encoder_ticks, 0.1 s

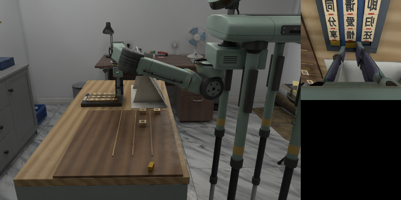R joints -16 110 90 96 71 94 -83, 655 -268 53, 0 10 -100, 4 -99 -10, 28. Torso joints 609. Base. Camera 488 1073 508, -1 -94 -35, -100 1 0
1870,3294,3071,3143,2859,3114,1109,28,609,0,0,2048

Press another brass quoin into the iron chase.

1831,3277,3055,3178,2870,3072,1108,19,609,0,0,2048
